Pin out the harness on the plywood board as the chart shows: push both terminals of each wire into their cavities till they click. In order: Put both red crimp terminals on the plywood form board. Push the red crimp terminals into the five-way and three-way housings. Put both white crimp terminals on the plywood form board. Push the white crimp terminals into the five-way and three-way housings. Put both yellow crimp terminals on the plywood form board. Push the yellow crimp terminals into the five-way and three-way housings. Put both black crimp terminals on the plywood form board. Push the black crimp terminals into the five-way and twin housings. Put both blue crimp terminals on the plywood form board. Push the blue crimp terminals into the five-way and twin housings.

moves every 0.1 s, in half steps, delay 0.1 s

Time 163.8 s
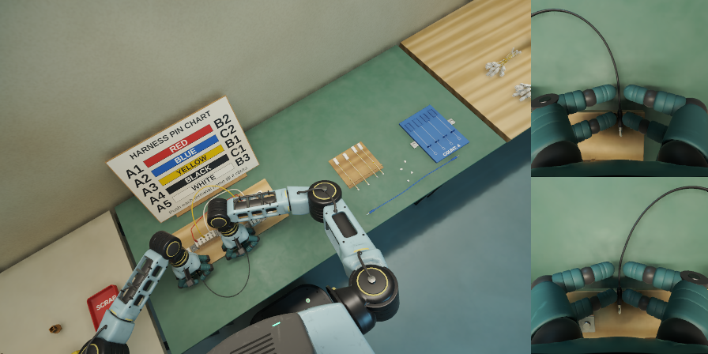C566 R453761292519593468414500449011t519486609i519513609m481512609r481488609e519707315 L416761270519593468414500449010t519514609i519487609m481487609r481513609e378704216

Lt500502500m500497500
Rr500499500
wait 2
R503500497508502503500 L503500497506498504500
R504502494515504509500 L506502493515496509500
R507504491525506514500 L509506490524494516500
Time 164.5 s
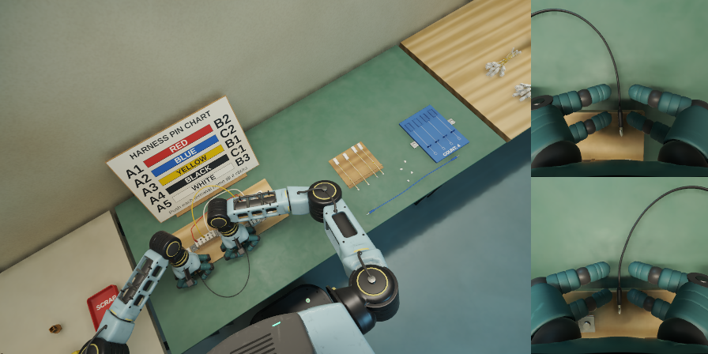C566 R453761292519593468414500449017t519483609i519517609m481517609r481484609e519707315 L416761270519593468414500449017t519517609i519484610m481483609r481516610e378704216

R508506488534506519500 L511508489532492519500
R508510488539508521500 L509510490536490524500
R506512489541508522500 L509512490538490525500
R504514490541508522500 L508514493538488525500
R503514492539508521500t500504500i500496500m500496500r500504499 L507514495538490524500t500496500i500504500m500504500r500496500
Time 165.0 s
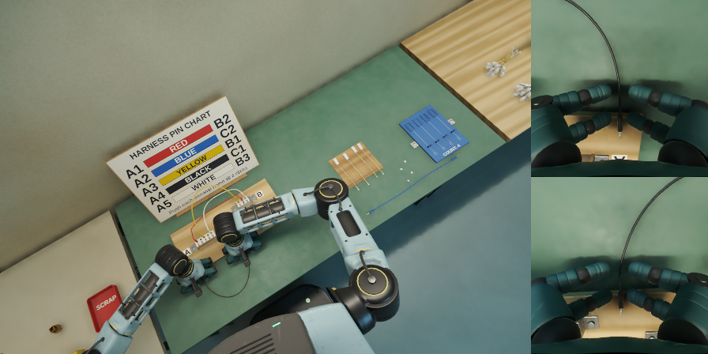C566 R454763291507599488412501453017t519483609i519517609m481517609r481484609e524707316 L417763269507599488417499444017t519517609i519484610m481483609r481516610e376704209

R504516494531506518500t500502499i500496498m500496498r500504498 L505514496531492518500t500497499i500504498m500504498r500496498
R502516495522504512500t500504500i500496500m500497500r500503500 L505514496522496512500t500497500i500503500m500504500r500497500
Rt500503499i500496498m500496498r500505498 L506512498t500497498i500504497m500504498r500496497
R501506497t500502501i500499501m500499501r500501501 Lt500500501i500500501m500500501r500500501
Rt500502499i500497498m500496498r500504498 Lt500500501m500500501
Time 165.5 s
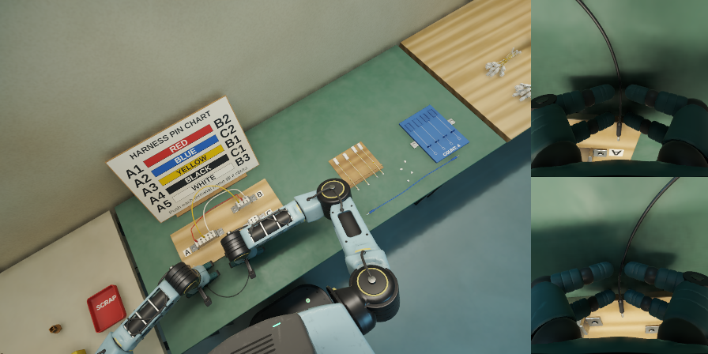C566 R454766290496600508410500457009t519487608i519512608m481513608r481488608e526708316 L418766269495600507420500440009t519513609i519488609m481488608r481512609e375705204

Rt500504501i500496501m500496501r500504501 Lt500496501i500504501m500504501r500496501
Rt500504501i500496501m500496501 Lt500495500
Rt500504501i500497502m500497502r500504502 Lt500495500i500505500m500505500r500495500
Rt500505500i500496501m500496501r500504501 Lt500495500i500505500m500505500r500495500
Rt500505500i500495500m500495500r500505500 Lt500495500i500505500m500505500r500495500
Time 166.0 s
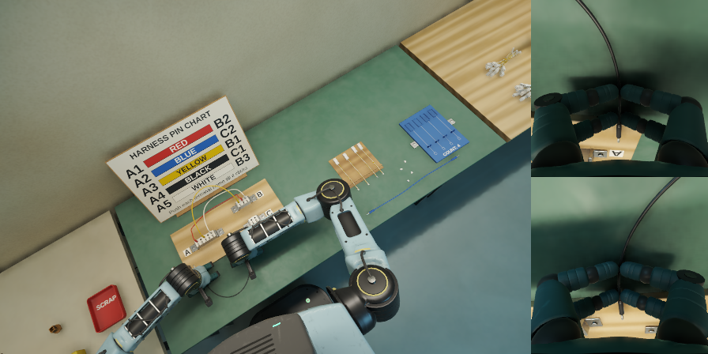C566 R454767290496600509410500457000t519492609i519508609m481508609r481492609e526708316 L418767269495600508420500440000t519508609i519492609m481491609r481508609e375705203

Rt500505500i500495500m500494499r500506499 Lt500495500i500505500m500506500r500494500
Rt500506499i500494499r500504498 Lt500494499i500506499m500501498r500499498
Rm500498498r500502498 Lt500497497i500504497m500505496r500495496
Rt500504497i500495496m500495496r500505496 Lt500493493i500511491m500512490r500488490
Rt500507493i500489491m500489491r500512491 Lt500490490i500516486m500516486r500483486
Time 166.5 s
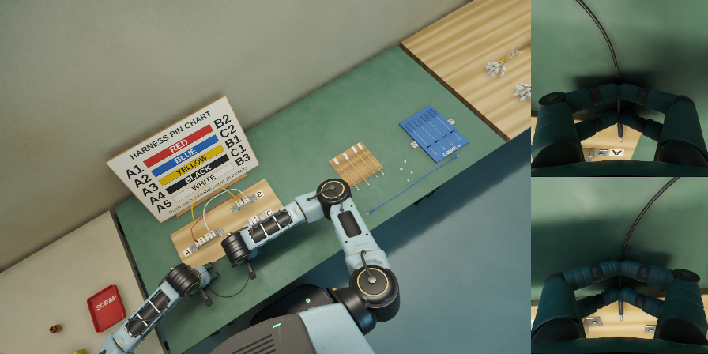C566 R454766290496600509410500457000t519495611i519507611m481507611r481493611e526707316 L418766269495600508420500440000t519505611i519493611m481492611r481508611e375705203

Rt500511490i500484486m500484486r500517486 Lt500489490i500517485m500517485r500483485
Rt500511489i500483484m500483484r500517484 Lt500492494i500512490m500513490r500488490
Rt500510491i500484487m500485487r500515487 Lt500495496i500508494m500508494r500492494
Rt500507494i500489491m500489492r500510492
R502496499t500506495i500491493m500491494r500508494 L502496499
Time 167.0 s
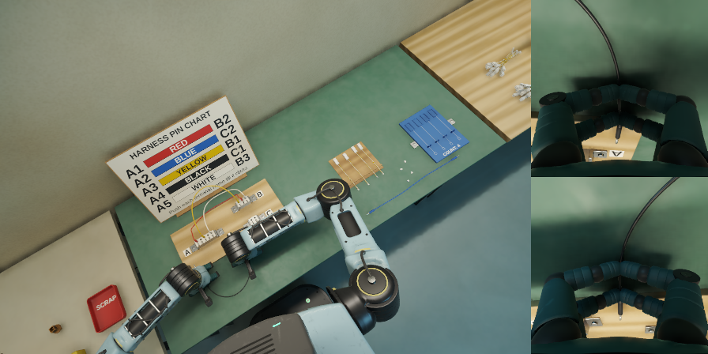C566 R454766290496600509410500457000t519496610i519506610m481506610r481496610e526708316 L418767269495600508420500440000t519505609i519494609m481494609r481505609e375705203

R504480498 L503478497500498500500t500494496
R507458495496502502500m500491493 L505458496499498498500
R506442493487508505500r500509493 L507442497497492488500
R508438493475516508500 L511436500494486474500
R507438495465520510500t500507494i500489492m500489492r500510492 L514438503492480464500i500510493m500510493r500490493
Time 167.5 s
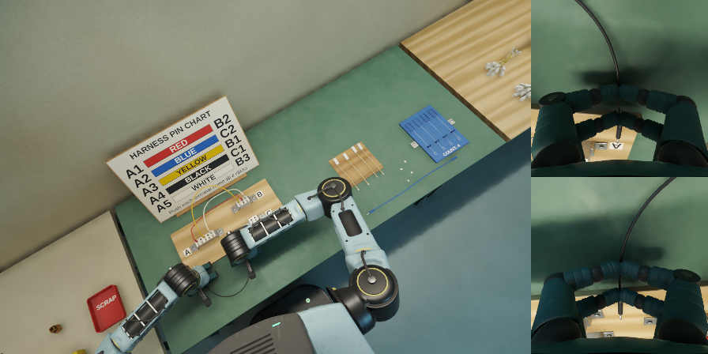C566 R455762290495600507409498458000t519495610i519507610m481506610r481495610e527706317 L418762268496600507421502439000t519505609i519494609m481494610r481505609e375704203

R507440497460524512500t500508493i500487490m500488490r500512490e547490509 L516438507492476458500t500492494i500511491m500512491r500489491
R508440499458524513500t500509493i500486489m500487489r500513489 L516440507492476458500i500513490m500513490r500488490
R510442498458524513500t500510491i500485487m500485487r500514487 L516440508492476458500t500491492i500514488m500514488r500486488
R511444500458524513500t500511491i500484486m500484486r500515486 L515444511492476458500t500490492i500515487m500515487r500485487
R512446502458524513500t500511490i500483485m500484485r500516485 L516446513491476456500t500489491m500516486r500485486
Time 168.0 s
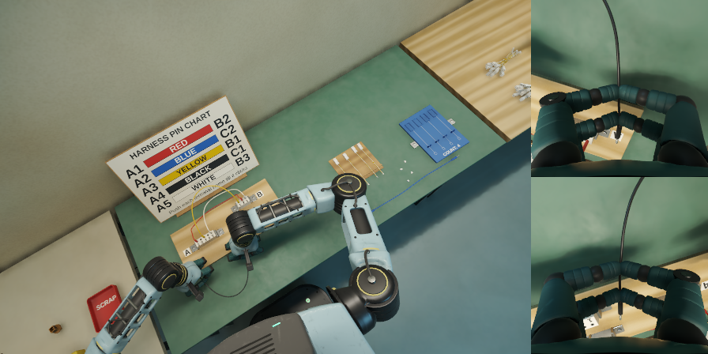C566 R456750289487598483405483474000t519496610i519507610m481506610r481495610e536705319 L421750269521598503433517428000t519505609i519494609m481494610r481505609e373700200

R510448504458524513500 L515448515491476456500
R511450506458524513500 L515448515493476455500
R512452508458524513500 L514450518493476455500e497494493
R515454509458524513500 L515454520493476457500
R515458511458524513500 L513456521492476458500
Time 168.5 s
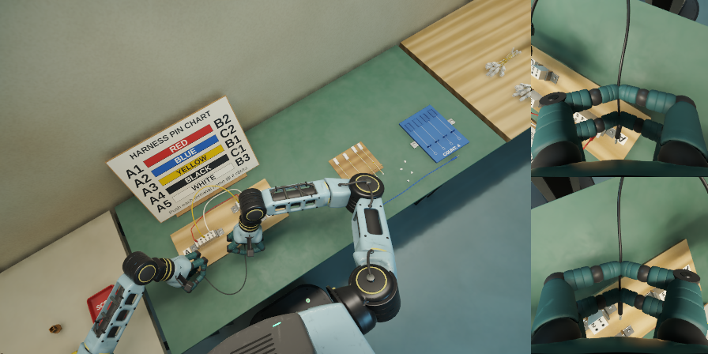C566 R457740289474588460405470496000t519496610i519506610m481506610r481495610e546705318 L425740272547588504453529417000t519504609i519494609m481494609r481505609e373699199

R513460512458526513500 L514460523492476458500
R514464514458526513500 L512462523491476456500
R512466514458524513500 L512466523491476456500
R513468516458524513500 L510468524493476455500t500491493i500514488m500514488r500486488
R513472516458524513500 L510470524493476455500t500492494i500512490m500512490r500488490
